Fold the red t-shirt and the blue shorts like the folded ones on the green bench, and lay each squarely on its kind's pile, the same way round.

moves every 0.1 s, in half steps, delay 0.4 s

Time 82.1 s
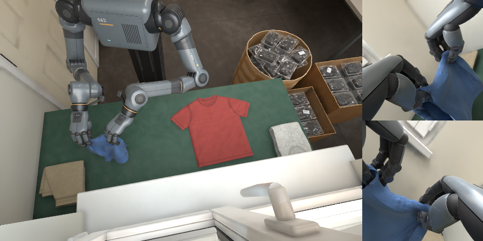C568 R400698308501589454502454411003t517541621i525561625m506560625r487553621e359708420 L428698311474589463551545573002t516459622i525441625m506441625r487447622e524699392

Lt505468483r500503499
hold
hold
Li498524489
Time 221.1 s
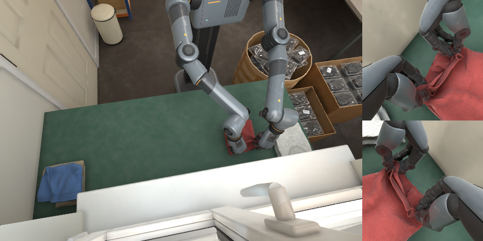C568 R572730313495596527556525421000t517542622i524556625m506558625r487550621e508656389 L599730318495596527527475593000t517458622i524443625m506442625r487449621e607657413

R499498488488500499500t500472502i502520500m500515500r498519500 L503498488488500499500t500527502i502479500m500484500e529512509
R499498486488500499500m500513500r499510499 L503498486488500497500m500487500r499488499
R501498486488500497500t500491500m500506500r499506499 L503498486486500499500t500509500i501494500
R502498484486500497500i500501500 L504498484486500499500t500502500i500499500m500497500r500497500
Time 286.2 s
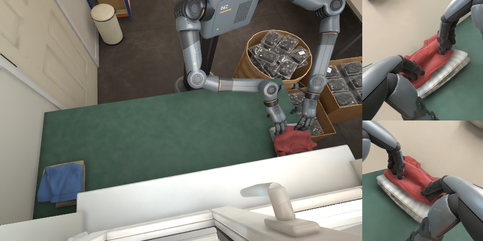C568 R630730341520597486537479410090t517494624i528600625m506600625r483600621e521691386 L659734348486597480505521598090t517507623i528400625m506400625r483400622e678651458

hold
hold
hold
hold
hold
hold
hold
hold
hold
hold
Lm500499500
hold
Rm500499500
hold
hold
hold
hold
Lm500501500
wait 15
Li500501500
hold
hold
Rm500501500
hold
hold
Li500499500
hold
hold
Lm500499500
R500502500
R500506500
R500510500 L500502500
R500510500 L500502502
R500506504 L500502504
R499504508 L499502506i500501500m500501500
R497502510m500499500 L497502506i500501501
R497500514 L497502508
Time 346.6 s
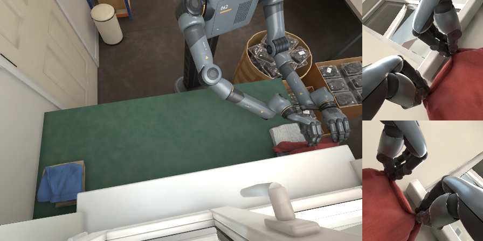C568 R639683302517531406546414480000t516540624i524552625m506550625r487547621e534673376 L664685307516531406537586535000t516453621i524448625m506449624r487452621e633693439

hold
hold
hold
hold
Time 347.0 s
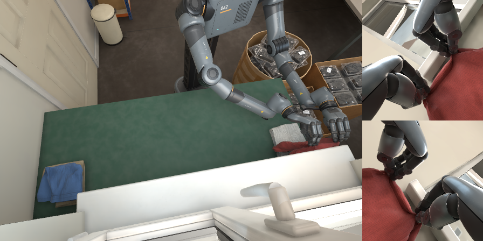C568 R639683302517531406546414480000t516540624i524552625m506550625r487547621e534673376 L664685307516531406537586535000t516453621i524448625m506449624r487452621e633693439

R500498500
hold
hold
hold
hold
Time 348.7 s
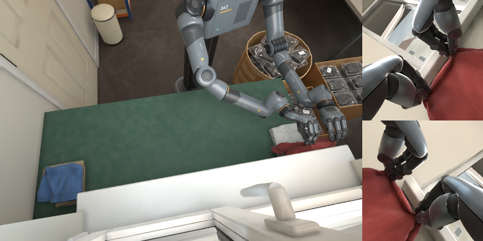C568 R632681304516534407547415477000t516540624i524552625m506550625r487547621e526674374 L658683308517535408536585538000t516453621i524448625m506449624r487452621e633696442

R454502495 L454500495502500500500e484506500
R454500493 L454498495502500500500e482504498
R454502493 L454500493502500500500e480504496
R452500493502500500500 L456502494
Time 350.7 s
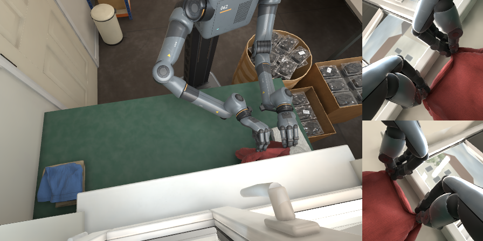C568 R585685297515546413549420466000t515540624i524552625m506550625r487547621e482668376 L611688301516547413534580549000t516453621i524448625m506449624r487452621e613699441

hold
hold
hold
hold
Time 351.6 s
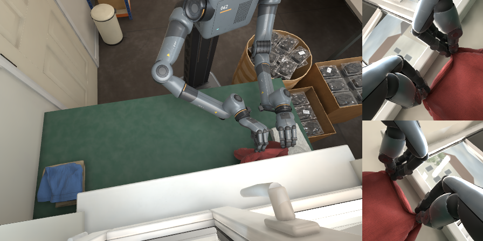C568 R585686297515546413549420466000t515540624i524552625m506550625r487547621e481668376 L611688301516547413534580549000t516453621i524448625m506449624r487452621e614699440

hold
R497508508504502502500 L501506508502500500500
R496516516508502503500 L498516516506500501500
R496522524510500501500 L498522524510500503500
R495524530512500501500 L497522530512500503500
R493522533514500501500 L495520534512500501500
R492518537514500503500 L494516538512500501500
R492512539512500503500 L494512540512502503500e572484521
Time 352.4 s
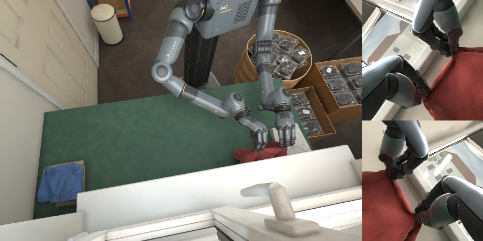C568 R584688299514550415550422463000t515540624i524552625m506550625r487547621e480669377 L610691304515550415534578552000t516453621i524448625m506449624r487452621e621700443

R492508541512500503500 L494508542512502503500
R491508545512500503500e483492506 L494506542512500501500
R491506545512502501500e485492505 L492506543512500501500
R492508543512502501500 L492506541512500501500
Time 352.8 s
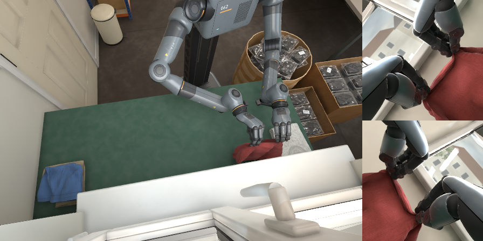C568 R583693307514558420551427455000t515540624i524552625m506550625r487547621e477669379 L609695312514558420533574559000t516453621i524448625m506449624r487452621e637699448

R492510541512500503500 L494510540512500503500
R492514539510500503500 L494512540512500503500
R492514539510500501500 L494516540512500501500
R492516539512500503500 L494516538510500501500
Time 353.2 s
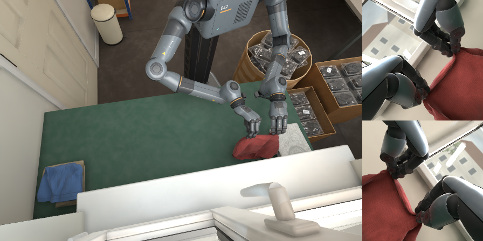C568 R581695317513566426552432449000t515540624i524552626m506550625r487547621e474668380 L607697321513565425532569565000t516453621i524448625m506449624r487452621e647696453

R494518540512500503500 L494518536510500501500
R494522538512500501500e494498503 L494520536512498501500
R494524538512500501500 L494522536512498501500e519492516
R493524533512500503500 L495524534512500503500e519492514
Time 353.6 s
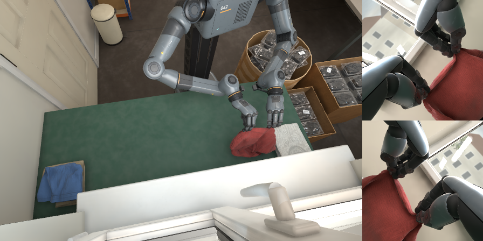C568 R579698326512572431553437443000t515541624i524552626m506550625r487547621e471669382 L606701330512571431531564571000t516453621i524448625m506449624r487452621e651695458

R493526533512500503500 L495524532512500503500e515494516
R493528531512500503500 L495528530512500501500e509498515
R495530532512500503500 L495530528512500501500e507498515
R495532530512500503500 L497532528514500501500e507500513
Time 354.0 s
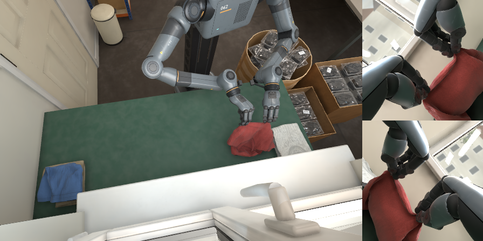C568 R578703334511578438554443438000t515541624i524552626m506550625r487547621e470669383 L604705338511577437529558576000t516453621i524448625m506449624r487452621e655694462

R495534528514500501500 L497532526514500501500e507500513
R495536526514500501500 L498534524514500503500e505498509
R496536524514500503500 L496534522514500503500
R494538521514500503500 L496536520514500501500
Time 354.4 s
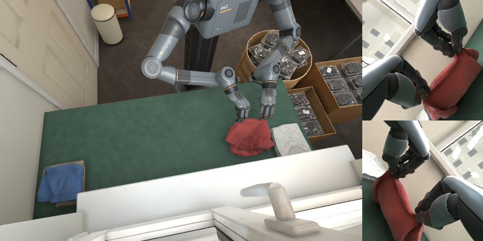C568 R577710341509583445555450433000t515541623i524552626m506550625r487547621e469671385 L603712345510583444529551581000t516453621i524448625m506449624r487452621e656694465

R494538520514500503500 L498536518512500501500
R496540516514500503500 L498538516514500501500
R497540514514500501500 L499540514514500501500
R497540512514500501500 L499540510514500503500
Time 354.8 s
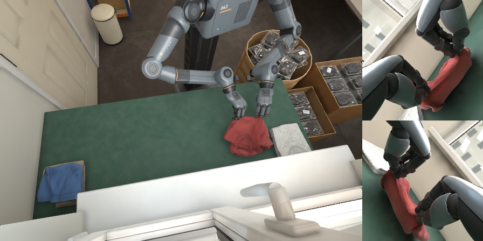C568 R576718347508588454556458429000t515541623i524553626m506550625r487547621e469673387 L602720351508588453528543586000t516453621i524448625m506449624r487452621e657694467

R497540510512500503500 L499538508514500503500
R499532508510500503500 L499528506510500501500
R498522504508500501500 L502522504506498501500
R498512502 L502512502504498500500
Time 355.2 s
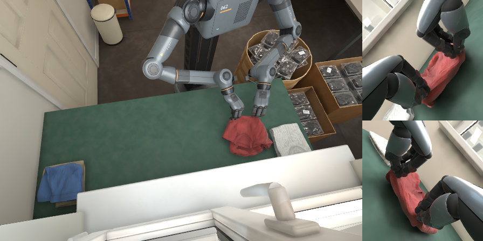C568 R575727351506593463556466424000t515542623i524553626m506551625r487547621e469676388 L601729354506593463527534590000t516453621i524448625m506449624r487452621e657694467

L500502500502500500500
L500498500
hold
hold
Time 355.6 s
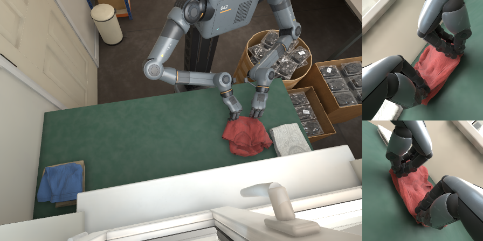C568 R575734352505595470557472422000t515542623i524553626m506551625r487547621e469677389 L601735356505595469526529592000t516453621i524448625m506449624r487452621e656694467

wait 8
Rt507532483i498478490m500490494r500502500 Lt505476487i498519491m500508496r500499500
Rt504513493i500493496m500502497r499512501 Lt503495497i500504497m500496499r499489501
Rt502487500i501513500m500517499r498521501 Lt501520503i502483501m500481502r498476502
Rt502475501i502519500m500522500r498523500 Lt501526503i502476501m500478502r498477500
Rt502472502i502520500m500520500r499514499 Lt501527503i502482500m500485500r499484499
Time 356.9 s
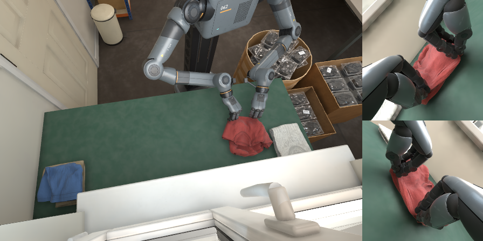C568 R575734353505595470557472422000t515542623i524553626m506551625r487548621e469677389 L601735356505595469527528592000t516453621i524448625m506449624r487452621e657694467

Rt500484501i501514499m500511500r499509499 Li501490499m500491499r499492498
Rt500495500i501505499m500504500
Rt500501500
hold
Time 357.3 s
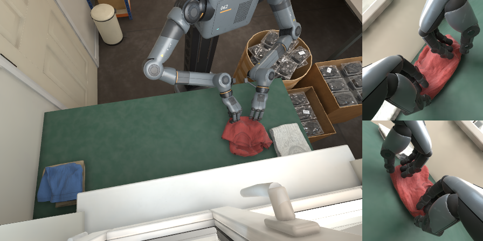C568 R575734353505595470557472422032t517523624i526570626m506572625r485571621e469677389 L601735356505595469527528592030t517475624i526428626m506429625r485428622e657694467

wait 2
R500498502 L500498502
R500498504 L500496504
R499496506e500494496 L499496506
R497494508 L499496508
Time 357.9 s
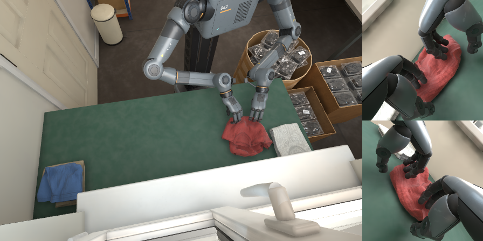C568 R575734352505595470557472422040t517519624i526575625m506576625r485575621e469677389 L601735356505595469527528592040t517482624i526425625m506425624r485424621e657694467

R497494506 L499494508
R499494506 L499492506
R499490506 L497490506
R500486504 L498488504
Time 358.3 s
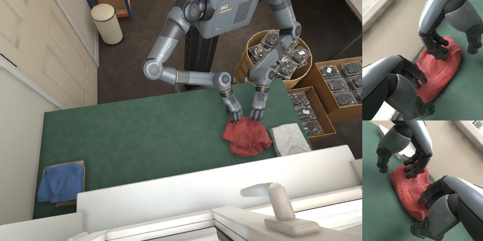C568 R575733354505595470557472422040t517519624i526575625m506576625r485575621e469676388 L601734357505595469527528592040t517482624i526425625m506425624r485424621e657694467

R500482502 L500484502
R500478498 L500478500e513486491
R501474494 L500472496e513484487
R501472490502502502500 L503470488502500500500
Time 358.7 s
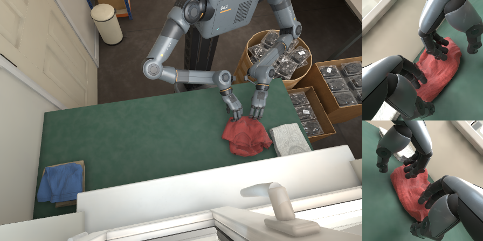C568 R574731355505595470557472422040t517519624i526575625m506576625r485575621e469676388 L601732358505595469527528592040t517482624i526425625m506425624r485424621e658694468

R497472486504506500500 L508472483504500500500
R494474479508510499500 L511472473506500503500
R493474471510514497500 L516470463510498503500
R492476463510516497500 L514472457512498501500
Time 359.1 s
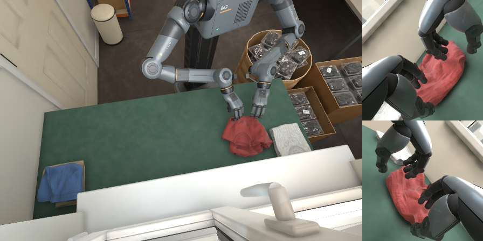C568 R575725354505595470556473422040t517519624i526575625m506576625r485575621e468673387 L601726357505595470527528592040t517482624i526425625m506425624r485424621e660691465

R490486459510518499500 L513484451510498501500
R488496457510518499500e509488487 L513494447510496503500
R488500455510518499500 L512498445508496503500
R489500453510518499500 L512498443508496503500
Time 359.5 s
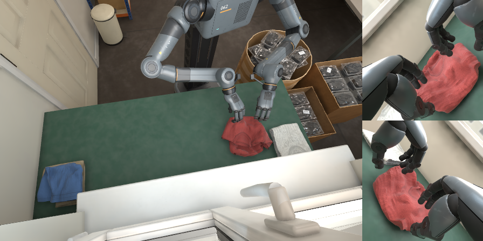C568 R573720348504597477548478415040t517519624i526575625m506576625r485575621e468670385 L604720350504597477525522594040t517482624i526425625m506425624r485424621e661685457

R489500453510518499500 L510498443508496503500
R488502455510518499500 L510498445506496503500
R490504457508518499500 L507502448506496501500
R494510463508516501500 L507508450508496501500
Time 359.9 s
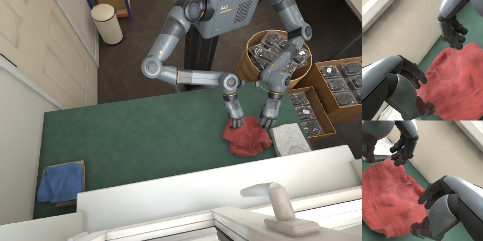C568 R570719338502599484536485408040t517519624i526575625m506576625r485575621e471669383 L607720338503599484523515596040t517482624i526425625m506425624r485424621e658681446

R493518467508516501500 L507516454506496501500
R495522471508514501500 L506520462504498502500
R496520480506512501500 L505518472504498502500
R499512490 L504510482
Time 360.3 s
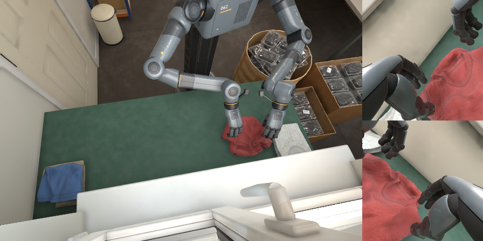C568 R568721329501600492523492403040t517519624i526575625m506576625r485575621e474669381 L608721326502599490519510598040t517482624i526425625m506425624r485424621e652677436

R498504496500502500500
hold
hold
hold
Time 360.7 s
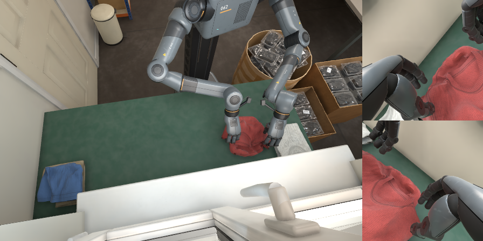C568 R567725324500600497515497401040t517519624i526575625m506576625r485575621e477671380 L609724320501600493518507598040t517482624i526425625m506425624r485424621e647676431

R498508502500504500500 L500508500502500500500
R496514502502508500500 L500514500502498500500
R496522504502510500500e504504500 L498520500502496500500
R496526504502510500500 L496524502504496500500
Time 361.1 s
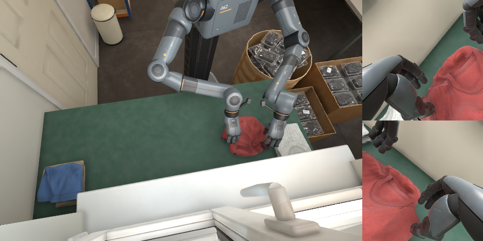C568 R567725324500600497514497401040t517519624i526575625m506576625r485575621e477671380 L609724320501600492518507598040t517482624i526425625m506425624r485424621e647676431

R496528504502512500500 L496526504
R494528503504512500500 L498526504502498500500
R496522504502508500500 L498520502502498500500
R496514504502506500500 L500514500502498500500
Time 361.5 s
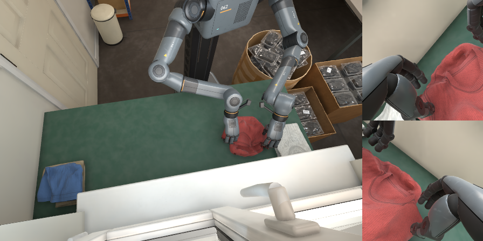C568 R566729325500600498508498400040t517519624i526575625m506576625r485575621e478673380 L609729320501600495516505599040t517482624i526425625m506425624r485424621e645677430

R498508502
R500502500500502500500
hold
hold
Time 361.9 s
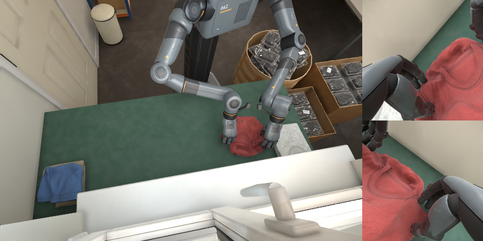C568 R565734325500600500500500400040t517519624i526575625m506576625r485575621e479675381 L609733320500600497514503599040t517482624i526425625m506425624r485424621e643678430

hold
hold
hold
hold
hold
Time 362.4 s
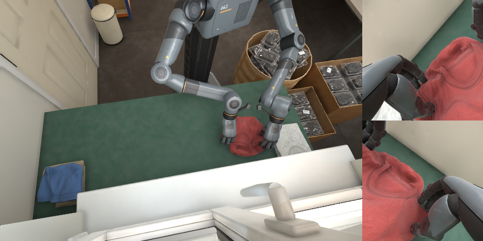C568 R565735325500600500500500400040t517519624i526575625m506576625r485575621e480676381 L609733320500600497514503599040t517482624i526425625m506425624r485424621e643678430

R500504500 L500506500
R500512500 L500514500
R500518502 L500520502
R500518500 L498520500
R500512500 L498516500
R498510500 L500512500
L500508500
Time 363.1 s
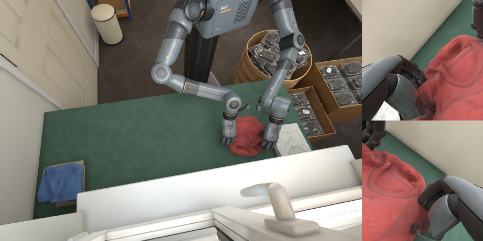C568 R565737326500600500500500400040t517519624i526575625m506576625r485575621e480676381 L609736320501600497514503599040t517482624i526425625m506425624r485424621e642679430

R498508500500500500500
R498506500 Lt500501500
L500506500
hold
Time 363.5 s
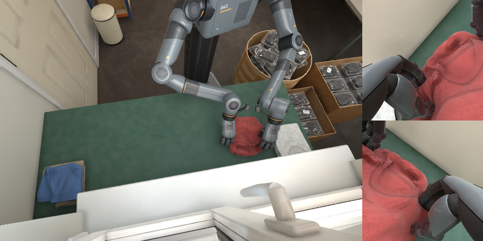C568 R565738326500600500500500400040t517519624i526575625m506576625r485575621e480677381 L609738320501600496514503599040t517481624i526425625m506425624r485424621e641680430

Lt500501500
Rt499499500
L502508500
hold
L500506500
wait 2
Lt500502501
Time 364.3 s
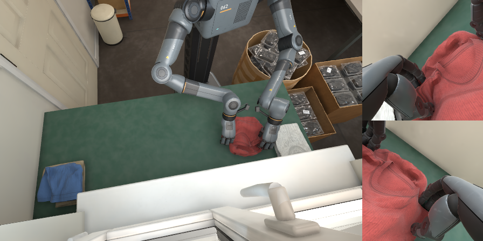C568 R565738326500600500500500400040t517519624i526575625m506576625r485575621e480677382 L608738320501600497514503599039t517481623i526425625m506425624r485424621e641680430

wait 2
Rt500502500i500497500m500497500r500498500 Lt500498500i500502500m500503500r500502500
Rt500508500i499492500m500491500r501492500 L502508496t500492500i499508500m500508500r501508500
Rt500506500i499493500m500494500r501494500 L501508494t500489500i499511500m500511500r501511500
R498508498t501515497i499493498m500496498r500495500 L501508494t501492499i500503500m500501500r501506500
Rt503530491i499486496m500493497r500495500 L501508492t503475493i499510497m500505498r500505500
Rt504538485i498481493m500490496 L499508490t505462486i499517494m500509496r500505500
Rt504529488i499485495r500496500 L499508490t505463484i498519493m500511496
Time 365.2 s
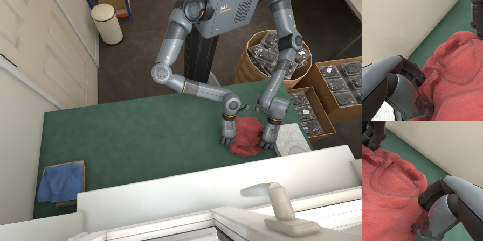C568 R565738326500600500500500400033t517521624i526571625m506570625r485570621e480677382 L608738320501600497514503599033t516480624i526429625m506430625r485429621e640679430

Ri499487496m500493499r500496500 Lt503477490i499512496m500508498
R500502500t503518492m500494499r500496500 L500502498t503482492r500502500
R500506500t502517493r500496500 Lt502484494i499511497r500502500
Rt502513495i499488496m500495499r500496500 L500506498t502488495i499510497m500506498r500504500
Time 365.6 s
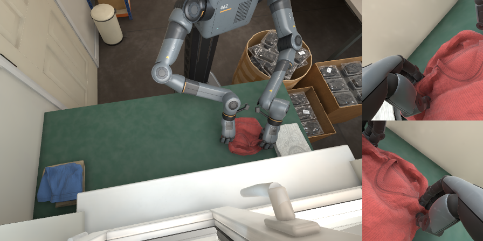C568 R565739326500600500500500400001t518543618i525560622m506562622r486565621e480677382 L608739319501600497514503599001t518457619i525441622m506438623r486437621e639679429

Rt501508498i499490498m500496500 Lt501494498i499507498m500505499
Rt500502500i499493499m500497500r500497500 Lt500498500i500505499m500503500r500503500
Rt500499501i500495499m500498500 Lt500501501i500503500m500502500
Rt500498501i500496499r500498500 Lt500503501i500502500r500502500
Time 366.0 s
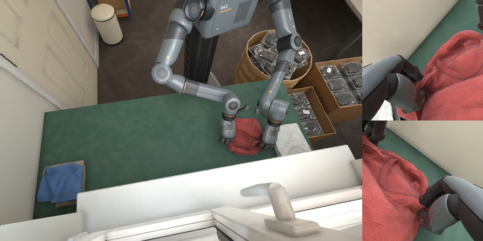C568 R565739326500600500500500400000t518544619i525561623m506561623r486560621e480677382 L608739318501600496514503599000t518456620i525440623m506439623r486440620e639679429

Rt500499501i500495499r500498500 Lt500501501
Rt501510496i499489496m500495498 Lt501490496i499509497m500505498
Rt503522489i499483493m500491496 Lt503478490i499516494m500509497
Rt503525487i498481492m500490496 L500508500t504474486i499518492m500510496r500501500
hold
Ri498480492 Lt504474486i499518492m500510496r500502500
Rt504525487m500490496r500499500
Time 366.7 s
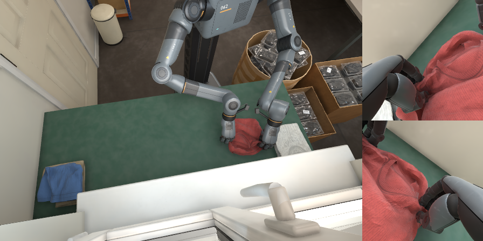C568 R565739326500600500500500400000t518543620i525560624m506559624r487556621e480677382 L608739318501600496514504599000t518457621i525442624m506441624r487444621e639679429

Li498519492r500502500
Ri498479491r500498500 Lt504474486m500511495
Rm500489496 Lr500502500
Lt504473486
hold
Rt504526486i498478491r500499500 Li498520492
R498500500502498500500 L502498502
R498488500502496500500 L504488504502498500500m500511495
R498474500500492500500m500489495 L503474506t504473485i498521491m500512495r500502500
R500462502500490500500t504527486r500499500 L503462510500498500500t504472485
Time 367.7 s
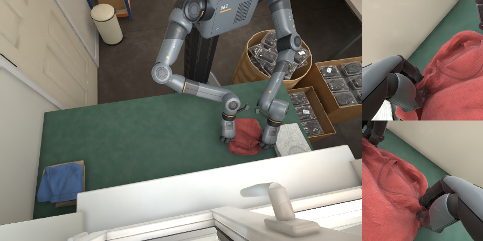C568 R565739326500600500500500400000t518544620i525560624m506559625r487554621e480677382 L608739318501600496514504599000t517456621i525441624m506442624r487446621e639679429

R500460504500490500500i498478490 L502456516500496500500
R500462504500488500500 L502458518502496500500
R502466504502488500500i498477490 L502462518
R501468508502488500500 L502462520502498500500
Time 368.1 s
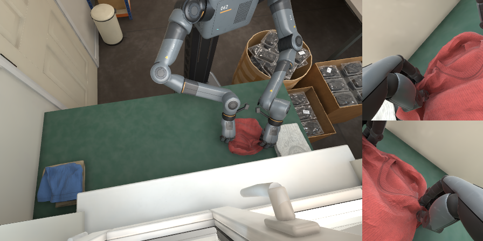C568 R565735325500600500504500400000t518543620i525560625m506558624r487553621e478675381 L609735319501600497513503599000t517457621i524442625m506442624r487447621e642679430

R501468510500486500500 L504464524504496500500r500501500
R503468514500486500500 L503464526504496500500
R504472517500488500500 L503464528502496500500
R505474515500488500500e490480497 L503468530502496500500
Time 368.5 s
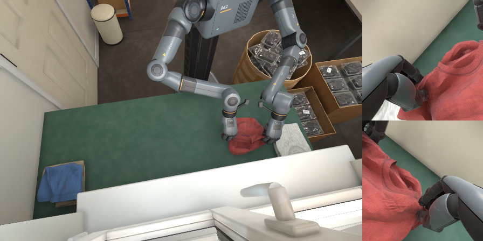C568 R565727327500600501513501401000t518544621i525560625m506558625r487552621e475671381 L609726323501600498511502599000t517457621i525442625m506442625r487448621e647678433

R505480513500490500500 L503476526
R503486510502492500500 L502482520
R501492506 L501490512502500500500
R500496502500498500500
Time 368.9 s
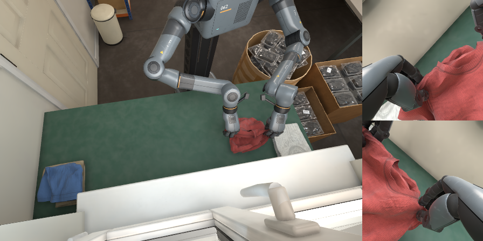C568 R566720330500600500523500403000t518544621i525560625m506558625r487552621e472667381 L610718329501600499508501600000t517457621i525442625m506442625r487449621e651677436

hold
hold
hold
hold
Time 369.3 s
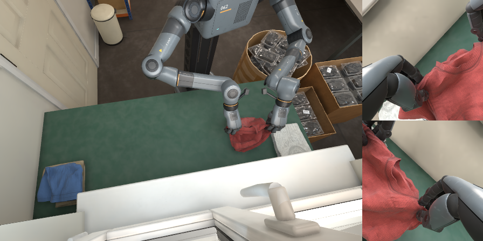C568 R566718332500600501527501404000t518544621i525560625m506558625r487552621e471665381 L610715333500600500507500600000t517457621i525442625m506442625r487449621e653677437

hold
R502502498500498500500 L499506492
R505504494 L500514482
R505506490500496500500 L503520474498500500500
R505506488500494500500 L501524470496502500500
R507508491498494498500 L501528470496502500500
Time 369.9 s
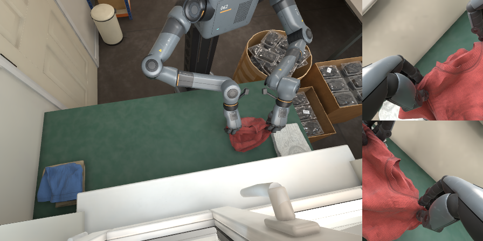C568 R566718331500600501528501404000t518544621i525560625m506558625r487552621e471665381 L610715333500600500507500600000t517457621i525442625m506442625r487449621e653677437

R507508491498496498500 L501528472
R507508491500496500500 L503528472496502500500
R507508491500494500500 L501530472e483498486
R507510491 L502534476496500500500e483500488
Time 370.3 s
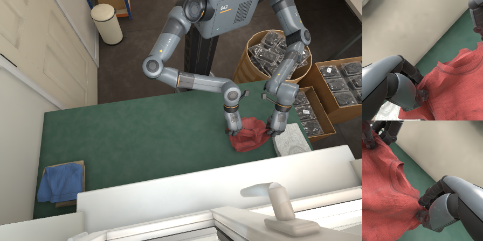C568 R567719329500600500531500405000t518544621i525560625m506558625r487552621e472666380 L610720327501600499508501600000t517457621i525442625m506442625r487449621e649677434

R507510491500496500500 L500532476496500500500
R507508493 L502534478496502500500
R505508492500498500500 L500532480496502500500
R505508494500498500500 L502526484496502500500
